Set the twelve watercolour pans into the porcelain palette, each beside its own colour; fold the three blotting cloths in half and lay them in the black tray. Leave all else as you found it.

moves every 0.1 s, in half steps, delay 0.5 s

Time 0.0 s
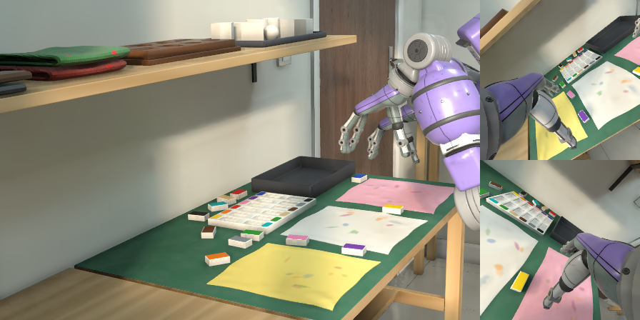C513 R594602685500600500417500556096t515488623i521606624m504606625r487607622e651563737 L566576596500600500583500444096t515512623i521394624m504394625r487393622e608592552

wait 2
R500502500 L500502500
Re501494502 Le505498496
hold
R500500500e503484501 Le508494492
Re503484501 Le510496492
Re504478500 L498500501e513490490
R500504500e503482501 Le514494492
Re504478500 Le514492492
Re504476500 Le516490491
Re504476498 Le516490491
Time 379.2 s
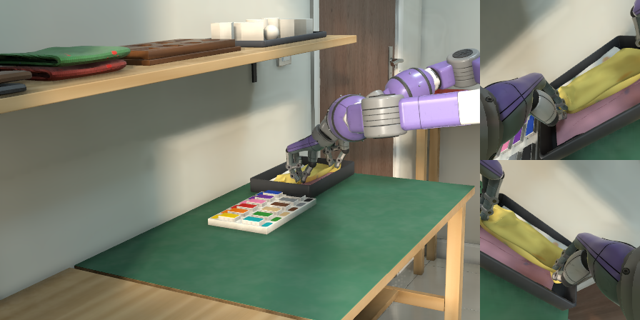C513 R566624763487599508416484552000t516535624i523550625m507549625r490541559e663557766 L537624724487599508584516448000t515464624i523451625m506452624r490459559e577567633

R500498500t500496500i500502500m500502500 L500498500t500503500
L502496499
R500496500t500495500i500505500m500504500 L502494499t500505500i500496500m500496500
R500492500t500497500i500503500 L500492500t500502500i500498500m500498500
R499482498t500495500i500505500m500505500 L500484500t500505500i500495500m500495500
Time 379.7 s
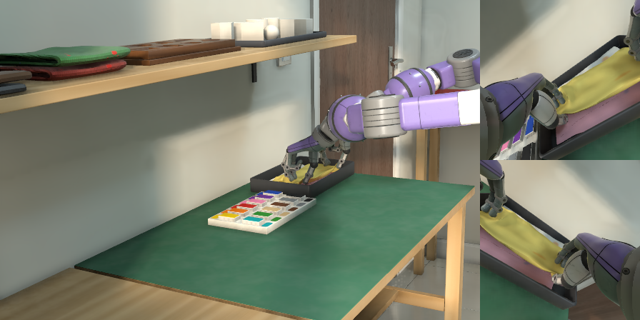C513 R566624763487599508416484552022t515529624i524566625m506566625r490540566e663557767 L538624724487599508584516448022t515471624i524434625m506434625r490460566e577567633

R497474499499500498500t500498500i500502500m500503500 L499476498499500498500t500502500i500498500m500498500e498480496
R496462500t500494500i500506500m500506500 L497464499t500507500i500494500m500493500e498472501
R492454501497500499500t500497500i500502500m500502500 L494454500499500498500t500502500i500499500m500498500
R487450505t501494500i500506500m500505500 L491450504499500498500t500506500i500494500m500494500
R482452510499500498500t501498500i500502500m500502500 L488450507t500501500i500499500m500499500
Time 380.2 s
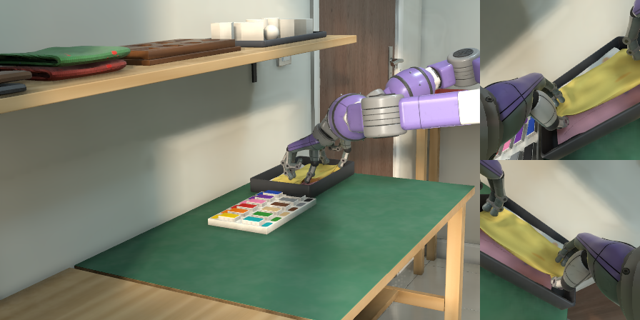C513 R566623763487599508416484552032t515523624i524571625m506570625r490540566e663557767 L538623724487599508584516448031t515476624i524430625m506430626r490460566e577566633

R481452512t500494500i500505500m500506500 L487452510t500506500i500494500m500494500
R479452513t500498500i500502500m500502500 L486452508t501502500i500499500m500499500
R479452513t500494500i500505500m500505500 L486452508t501506500i500494500m500494500
R479452511t500498500i500502500m500502500 L488452507t500502500i500499500m500499500
R485464511t500496500i500504500m500504500 L490464506t500505500i500495500m500495500
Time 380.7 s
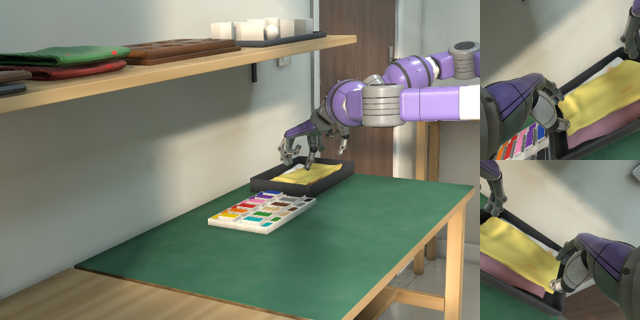C513 R564612764488599507416486552045t515517624i524577625m506577625r490540566e663551766 L537612724488599508584514448044t514482624i524424626m506423626r490460566e577561633

R490474506 L492472506
R495486504 L496486502
hold
L500500500
hold
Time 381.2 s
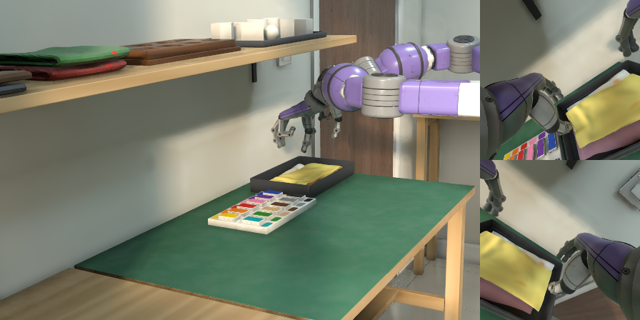C513 R559600767488599507416486552055t515512624i524582625m506582625r490540566e660547763 L533600726488599508584514448054t515488624i524419626m506418626r490460566e577556635

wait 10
R518500492t500499500i500501500m500501500 L512498488t500501500i500499500e498490484
R538498482t500498500i500502500m500502500 L528498473t500502500i500498500m500498500
R560496473t500497500i500503500m500503500e543478525 L547496457t500503500i500497500
R573494468i500502500m500502500 L557496448m500498500
R581496464t500497500i500503500m500503500 L561496444t500503500i500497500m500497500
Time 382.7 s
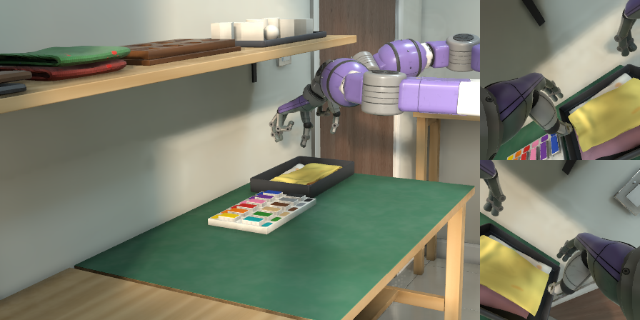C513 R558597768488599507416486552059t515510624i524584625m506584625r490540566e659545763 L532597727488599508584514448060t515490624i524416626m506415626r490460566e578554636

R581498464m500502500 L564496445t500503500
R581496464t500497500i500503500m500503500 L563496444t500503500i500497500m500497500e501492445
R582496464 L561496444t500503500m500497500e504486446
R581496464t500496500i500503500m500503500 L561496444t500503500i500497500m500497500
R581496464t500498500i500502500 L563496444t500503500i500497500m500497500
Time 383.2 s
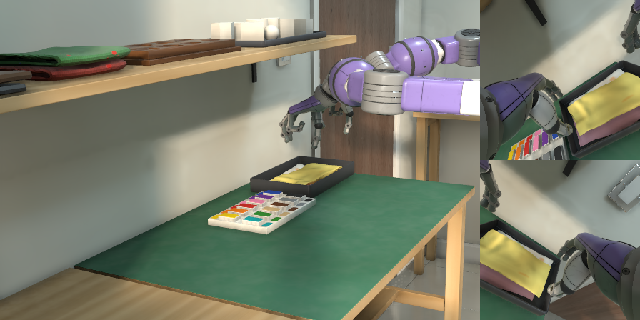C513 R569597763488599508416485552064t515507624i524586625m507587625r490540566e668542768 L541597719488599508584515448064t515493624i524413626m506414626r490460566e576553627

R581498464t500496500i500504500m500504500 L563496444t500503500i500497500m500497500
R579496465t500498500i500502500m500502500e544490508 L560496447t500503500i500497500m500497500
R562498472t500497500i500503500m500503500 L548496459
R544498480 L533498471
R524500490 L517500484
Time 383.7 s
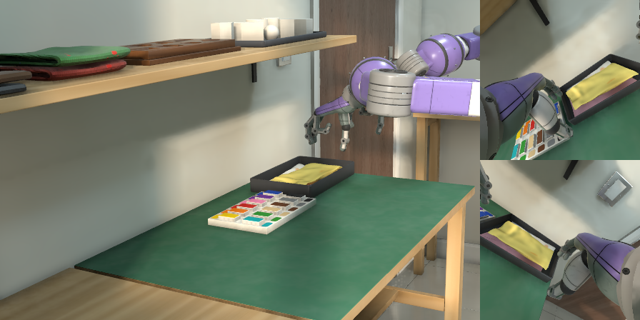C513 R590595753487599508416485552071t515504624i524590625m507590625r490540566e683540774 L557596704487599508584515448072t515497625i524410626m506409626r490460566e577551612

R507500497
hold
hold
hold
hold
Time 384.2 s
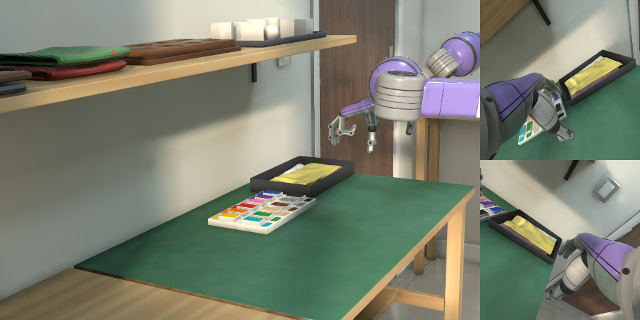C513 R607595746487599507416485552079t515500624i524594625m507594625r490540566e693539776 L570595692488599508584515448080t515501624i524406626m507406626r490460566e578551602

hold
hold
hold
hold
hold
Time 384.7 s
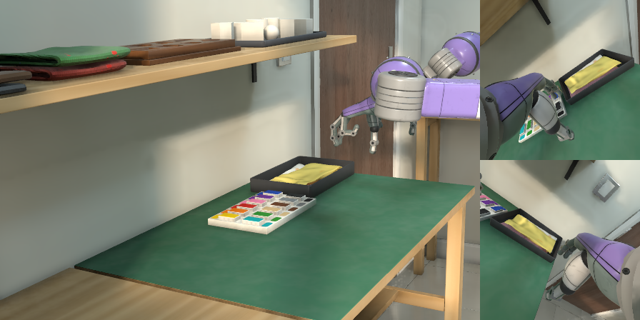C513 R608595745488599507416486552080t515499624i524594625m507595625r490540566e694539776 L571595692488599508584514448080t515501624i524406626m507406626r490460566e579551601

hold
hold
hold
hold
hold
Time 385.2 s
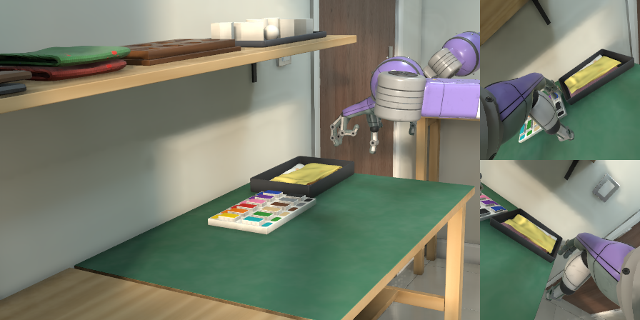C513 R608595745488599507416486552080t515499624i524594625m507595625r490540566e694539776 L571595692488599508584514448080t515501624i524406626m507406626r490460566e579551601

hold
hold
hold
hold
hold
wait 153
done
